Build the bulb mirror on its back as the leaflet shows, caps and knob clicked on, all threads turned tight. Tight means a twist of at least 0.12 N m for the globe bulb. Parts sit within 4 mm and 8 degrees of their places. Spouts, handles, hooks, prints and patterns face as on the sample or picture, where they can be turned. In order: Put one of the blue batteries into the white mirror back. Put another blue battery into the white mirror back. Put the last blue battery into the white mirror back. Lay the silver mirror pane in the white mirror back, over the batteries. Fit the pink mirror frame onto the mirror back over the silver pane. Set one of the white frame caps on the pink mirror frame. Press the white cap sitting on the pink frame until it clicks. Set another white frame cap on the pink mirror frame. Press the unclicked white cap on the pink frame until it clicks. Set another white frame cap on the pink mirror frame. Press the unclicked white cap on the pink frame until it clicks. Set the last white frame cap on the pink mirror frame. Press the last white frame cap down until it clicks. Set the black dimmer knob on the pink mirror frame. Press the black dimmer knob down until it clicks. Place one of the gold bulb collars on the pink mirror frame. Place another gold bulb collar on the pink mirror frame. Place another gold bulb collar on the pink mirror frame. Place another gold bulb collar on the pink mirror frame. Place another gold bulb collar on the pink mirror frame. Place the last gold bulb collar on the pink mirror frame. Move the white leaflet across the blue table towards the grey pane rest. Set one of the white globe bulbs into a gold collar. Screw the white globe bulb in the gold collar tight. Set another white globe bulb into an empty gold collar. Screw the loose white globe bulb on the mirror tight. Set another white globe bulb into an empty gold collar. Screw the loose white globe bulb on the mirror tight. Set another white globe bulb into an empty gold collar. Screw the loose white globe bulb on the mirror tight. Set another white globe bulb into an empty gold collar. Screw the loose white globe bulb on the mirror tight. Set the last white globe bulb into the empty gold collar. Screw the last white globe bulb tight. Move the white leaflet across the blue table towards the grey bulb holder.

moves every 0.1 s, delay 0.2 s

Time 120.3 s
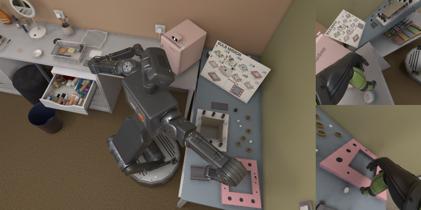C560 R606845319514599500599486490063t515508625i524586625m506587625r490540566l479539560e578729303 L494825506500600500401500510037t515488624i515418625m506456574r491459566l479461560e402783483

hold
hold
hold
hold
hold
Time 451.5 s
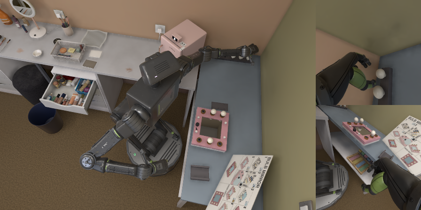C560 R507844341497597526597496523027t515518624i515575626m506543574r490540566l479539559e411799334 L685835558509588546412529463049t515485624i524421625m506421625r490460566l479461559e583794518

L505508504499501496500
L506513504499501496500
L504516502500501497500
L502517500500500498500
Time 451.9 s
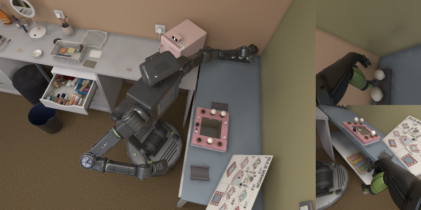C560 R507844341497597526597496523027t515518624i515575626m506543574r490540566l479539559e411799334 L686837560513588545413531463049t515485624i524421625m506421625r490460566l479461559e583795517

L500515500
L500513499
L500511499
L500506498
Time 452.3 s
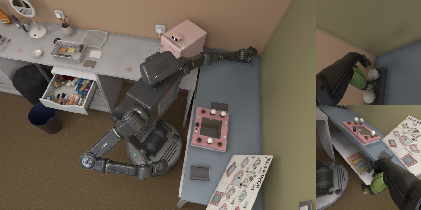C560 R507844341497597526597496523027t515518624i515575626m506543574r490540566l479539559e411799334 L687845561515588545413533463049t515485624i524421625m506421625r490460566l479461559e585798514

hold
hold
hold
Lt500488500i500512500m500512500
hold
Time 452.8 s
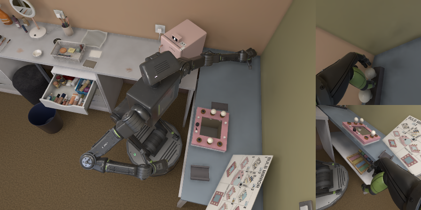C560 R507844341497597526597496523027t515518624i515575626m506543574r490540566l479539559e411799334 L687848560515588545413533463049t515485624i524421625m506421625r490460566l479461559e586799512

Lt500492500i499508500m500507500
Lt500496499i499501499m500501499
Lt500492498i499502499m500503498r500500497l500500498
Lt501490497i500504499m500505498
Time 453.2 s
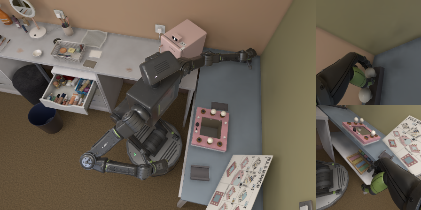C560 R507844341497597526597496523027t515518624i515575626m506543574r490540566l479539559e411799334 L687848560515588545413533463031t515477625i524432626m506430626r490460566l479461559e586799512

Lr500500497l501500497
L499496500t500494499r500500497
L499493500l501500498
L500489499i499503499r500500497l500500498
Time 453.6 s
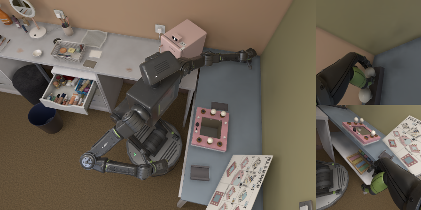C560 R507844341497597526597496523027t515518624i515575626m506543574r490540566l479539559e411799334 L687848560515588545413533463029t515475624i524432625m506430625r490460563l479461557e586799512

L500485499m500504499l500500498
L499479498r500500497l500500498
L498477490502501501500
L497478476504502502500
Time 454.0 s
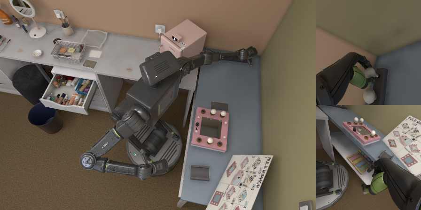C560 R507844341497597526597496523027t515518624i515575626m506543574r490540566l479539559e411799334 L687843560515588545413534463029t515476624i523433625m506431625r491460560l479461554e585798514

L496479462506503503500i500502500r499499499l500499499
L495479453507504503500
L493482449507504504500t500491498i500503500m500505499l500499499
L491485447506505504500t500490498i500504499r500499499l500499499e498499502
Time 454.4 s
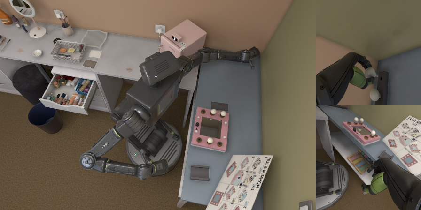C560 R507844341497597526597496523027t515518624i515575626m506543574r490540566l479539559e411799334 L686833549514585550411533468029t515476624i524432625m506430625r490460558l479460553e582797518

L488488447505507504500m500506498
L485490448503507504500t500489498i499505499m500507498r500499499l500499499
L483494449502508503500t501489498r500498499
L482496448501509503500
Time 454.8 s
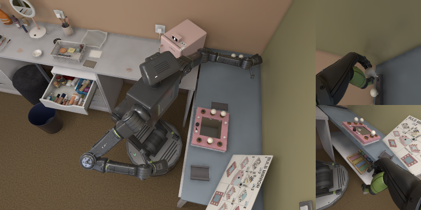C560 R507844341497597526597496523027t515518624i515575626m506543574r490540566l479539559e411799334 L682827526514581556407530479029t515475624i524433625m506431625r490459557l478459552e580797519

L481498448500509504500
L480499449499510503500e499504498
L478499449499512502500e498503499
L477499450500514502500e497504499
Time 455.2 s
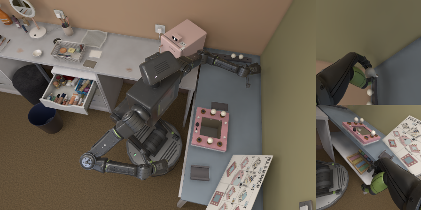C560 R507844341497597526597496523027t515518624i515575626m506543574r490540566l479539559e411799334 L675826504517581555404526492029t515476624i524433625m506431625r490457556l478458551e579800518

L477500451500515501500e497505499
L476501452499516501500e497505499
L475501451499517501500e498505498
L475500452499517500500t501490498i500504499e499505498
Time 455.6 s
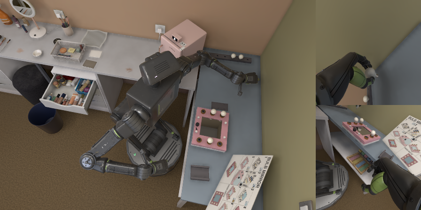C560 R507844340497597526597496523027t515518624i515575626m506543574r490540566l479539559e411799334 L666826482528582551404525513029t515476624i524433625m506431625r490457556l478458551e578802517

L475501452499518500500t500491498i500503499m500505498e499505498
L475501454499519500500t500490498m500506498
L474501454499520499500t500491498
L472501454498521499500t501490498
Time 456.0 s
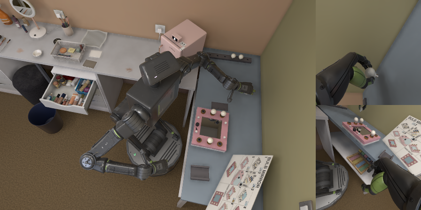C560 R507844340497597526597496523027t515518624i515575626m506543574r490540566l479539559e411799334 L657826464538582543409525534029t515476624i524433625m506431625r490457556l478458551e578804516

L472501455498521499500t501491498
L471501456499523499500t501490498
L470501457499524498500t500491498
L469502458498525498500t500490498
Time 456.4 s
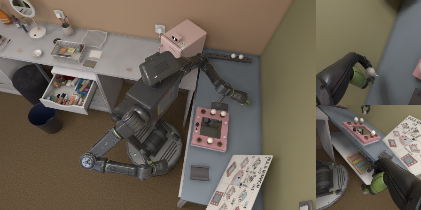C560 R507844340497597526597496523027t515518624i515575626m506543574r490540566l479539559e411799334 L645827440552581525427527563029t515476624i524433625m507431625r490457556l478458551e577807515

L468503460498526498500t500489497i499504499e502495503
L468503462498527498500
L470502462498527499500m499507498
L471502463498527501500t501489498
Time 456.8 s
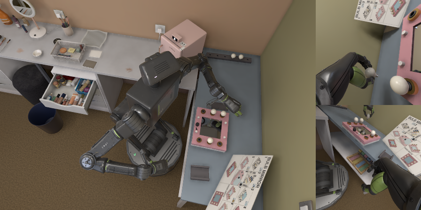C560 R507844340498597526597496523027t515518624i515575626m506543574r490540566l479539559e411799334 L632828421561580502457530585029t515475624i524433625m507431625r490457556l478458551e577807515

L474502464498526502500
L476502464498525503500
L478502465499524505500
L480503466500523507500
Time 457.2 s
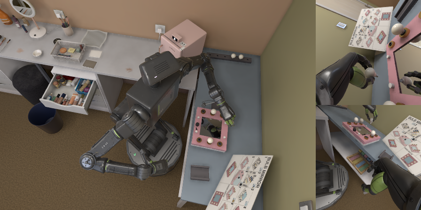C560 R507844340498597526597496523027t515518624i515575626m506543574r490540566l479539559e411799334 L619829404556580477492532594029t515475624i524433625m506431625r490457556l478458551e581804513

L482502466500523508500
L482502466501523508500
L483502467502521507500
L485503470503519506500
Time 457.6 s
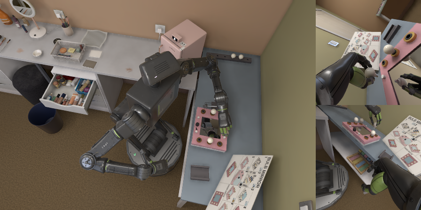C560 R507844340497597526597496523027t515518624i515575626m506543574r490540566l479539559e411799334 L611830389540584462518533592029t516475624i524433625m506431625r490457556l478458551e591801505

L488504477502515505500t499491498i500503499m500505498
L493507488501508503500t499489498i500504499m500506498
L498508497501503501500t499491498
L500505500500501501500t500493499i500502500m500505499
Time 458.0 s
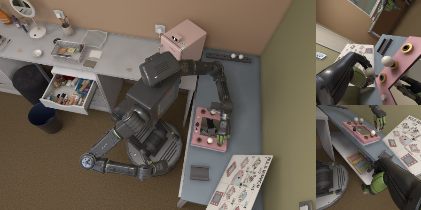C560 R507844340497597526597496523027t515518624i515575626m506543574r490540566l479539559e411799334 L603832375519588456542534584029t515475624i524433625m506431625r490457556l478458551e599800491

hold
hold
Lt501492498
hold
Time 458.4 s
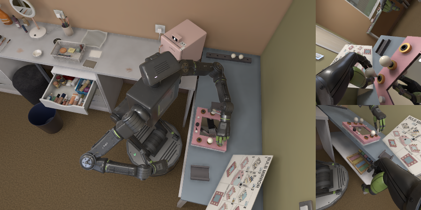C560 R507844340497597526597496523027t515518624i515575626m506543574r490540566l479539559e411799334 L603834375517588456543534584029t515476624i524433625m506431625r490457556l478458551e599801490

hold
hold
hold
L500500502
hold
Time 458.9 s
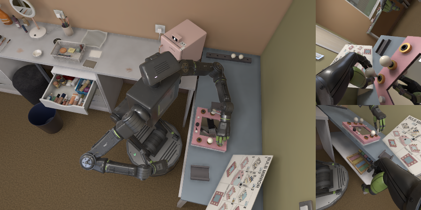C560 R507844340497597526597496523027t515518624i515575626m506543574r490540566l479539559e411799334 L603834375517588456543534584029t515476624i524433625m506431625r490457556l478458551e599801490

hold
hold
L501500503497500501500
L503500506495500502500
L503501505
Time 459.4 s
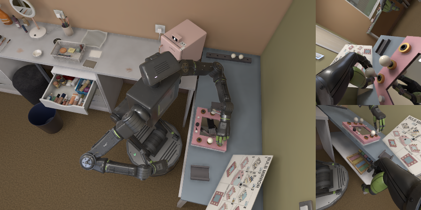C560 R507844340497597526597496523027t515518624i515575626m506543574r490540566l479539559e411799334 L603835375517588456543534584029t515476624i524433625m506431625r490457556l478458551e599801490

L501503502
L500507500
L500508500
hold
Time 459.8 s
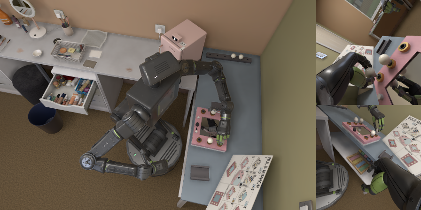C560 R507844340497597526597496523027t515518624i515575626m506543574r490540566l479539559e411799334 L604835377516586452542538582029t515476624i524433625m506431625r490457556l478458551e598801493

L500501501
Lt500493499i499503499m500507497
hold
L500500501500501500500t501492499i499505499m500508497
L501501502500506500500t501490498m500509497
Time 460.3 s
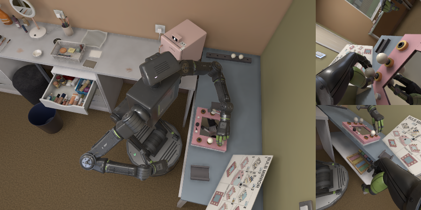C560 R507844340497597526597496523027t515518624i515575626m506543574r490540566l479539559e411799334 L604838376516586452542538582029t515475624i524432625m506430626r490457556l478458551e597802492

L502501502500512500500
L503501502501519500500t501491498
L504502502501526500500
L504502502501529500500
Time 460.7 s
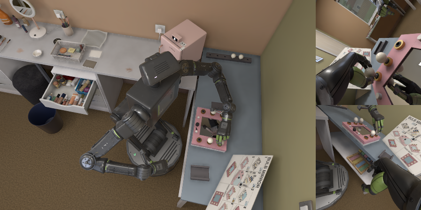C560 R507844340498597526597496523027t515518624i515575626m506543574r490540566l479539559e411799334 L604838376510586450552538577028t515474624i524432625m506430625r490457556l478458551e598803491

L504501501500529500500
L504502501501529500500
L504502501501529500500
L504502500501529500500
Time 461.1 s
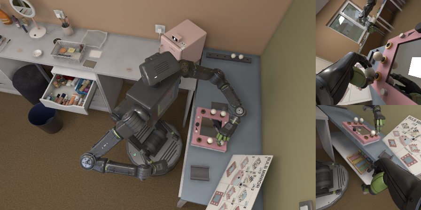C560 R507844340498597526597496523027t515518624i515575626m506543574r490540566l479539559e411799334 L604837376489586450578539549028t515474624i524432625m506430625r490457556l478458551e600805479

L504501500501528500500
L504501501501522500500
L503501501501515500500
L502501502501507499500
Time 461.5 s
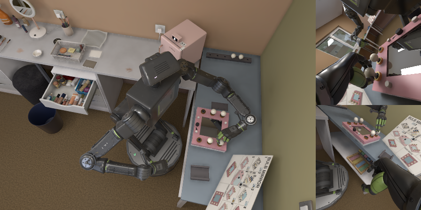C560 R507844340497597526597496523027t515518624i515575626m506543574r490540566l479539559e411799334 L605837376470586458591539513028t515474624i524432625m506430625r490457556l478458551e604802460

L501501502501502499500
hold
hold
L500500501t500494499i499504499m500507498
L499499501501500499500t500498500i500501500m500502500
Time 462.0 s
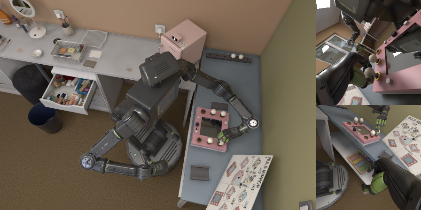C560 R507844340497597526597496523027t515518624i515575626m506543574r490540566l479539559e411799334 L605837376466586462592539505028t515474624i524432625m506430625r490457556l478458551e604800452

L498498500502499498500t500501500i500499500m500499500
L497497499502497496500t500503500i500496500m500496500
L497496499505494491500t500504500i500494500m500494500
L496496499509491486500t500509500i500490500m500493500r500502504l500502504e506491516
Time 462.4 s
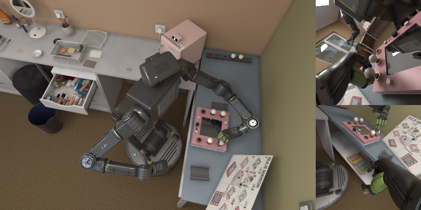C560 R507844340497597526597496523027t515518624i515575626m506543574r490540566l479539559e411799334 L605837376468588463593536507031t515476624i524432625m505429626r490457556l478458551e604800453

L495496498513486481500t500509500i500493500r500501504l500501503e508486515
L494498497517483478500t500505500m501498500r500502507l501502506e508483509
L494498496521481476500
L495498495523479476500t500499500r500501505l501501504
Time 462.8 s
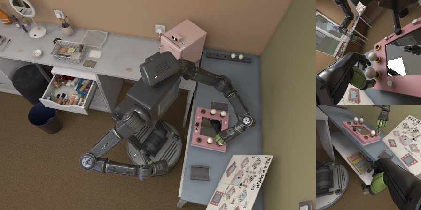C560 R507844340497597526597496523027t515518624i515575626m506543574r490540566l479539559e411799334 L604837375495597476596512527048t515485624i524422625m506422626r490459560l478460554e606797458

L496499495521478481500r500500502
L498500496518477486500r500500502l500500502
L500499497510472493500l500500501
L502499499503466498500
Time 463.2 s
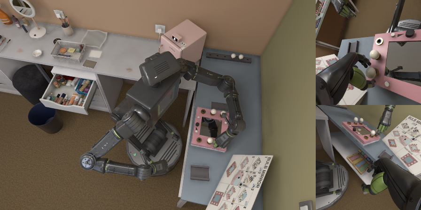C560 R507844340497597526597496523027t515518624i515575626m506543574r490540566l479539559e411799334 L603837374526596514581471551048t515485624i524422625m506422626r490460565l479461559e609789452

L503499500500461500500
L503499500499456500500e502500510
L503499500499451500500
L503499500499448500500
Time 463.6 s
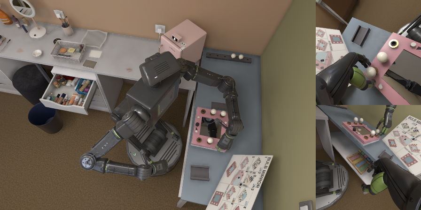C560 R507844340497597526597496523027t515518624i515575626m506543574r490540566l479539559e411799334 L604837374517593532543464582048t515485624i524422625m506422626r490460566l479461560e609788451

L504499501499447500500
L504499502499448500500
L503499502499447500500
L503499503499447500500e498504497
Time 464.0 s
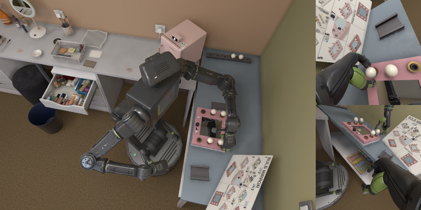C560 R507844340497597526597496523027t515518624i515575626m506543574r490540566l479539559e411799334 L604837374490593535474464589048t515485624i524422625m506422626r490460566l479461560e609789454

L503499504499447500500
L502499504499448500500
L501499504500448500500
L500499505500450500500e495506488
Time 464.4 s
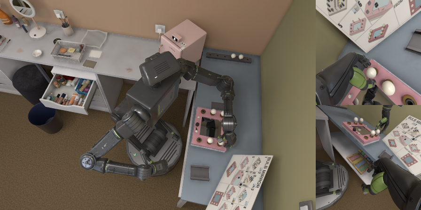C560 R507844340497597526597496523027t515518624i515575626m506543574r490540566l479539559e411799334 L605837375470593520423464552048t515485624i524422625m506422626r490460566l479461560e608791454

L500499504500461500500e499499491
L501499503500475500500e501494494
R500499501 L500499502500488500500
hold
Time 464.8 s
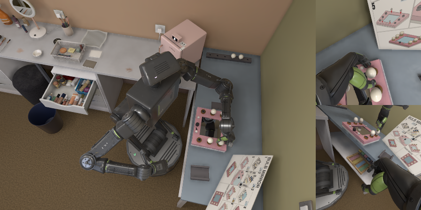C560 R507844340498597526597496523027t515518624i515575626m506543574r490540566l479539559e411799334 L605837375465593495408464486048t515485624i524422625m506422626r490460566l479461560e606794450

hold
hold
L500500501500501500500t500494500i500506500m500507500
L500500501500502500500t500488500i500512500m500513500
L500500501500505500500t500488500i500512500m500512500
